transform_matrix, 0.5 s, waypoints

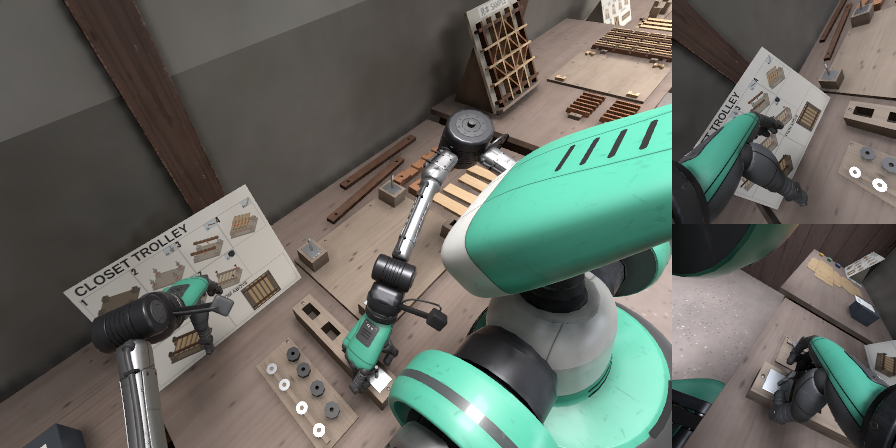R 247 182 87, -20 1 -98, 1 100 1, 27, tips 16 18 106, 16 76 107, 6 44 74, -10 40 66, -22 39 60. L 509 351 219, 0 1 -100, -82 57 0, 96, tips 15 12 123, 21 -106 124, 4 -106 125, -13 -107 122, -28 -104 102. Base. Camera 106 337 758, 54 -41 -73, -69 -72 -10
right matrix: -0.979 0.008 -0.203 0.247 0.007 1.000 0.007 0.182 0.203 0.005 -0.979 0.087; gripper: 0.027; thumb: 0.016 0.018 0.106; index: 0.016 0.076 0.107; middle: 0.006 0.044 0.074; ring: -0.010 0.040 0.066; little: -0.022 0.039 0.060
left matrix: -0.571 -0.821 0.003 0.509 -0.821 0.571 0.008 0.351 -0.008 0.002 -1.000 0.219; gripper: 0.096; thumb: 0.015 0.012 0.123; index: 0.021 -0.106 0.124; middle: 0.004 -0.106 0.125; ring: -0.013 -0.107 0.122; little: -0.028 -0.104 0.102
base: 0.000 0.000 0.000

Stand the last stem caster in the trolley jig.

right matrix: -0.977 0.009 -0.211 0.248 0.009 1.000 0.000 0.181 0.211 -0.001 -0.977 0.058; little: -0.021 0.039 0.059
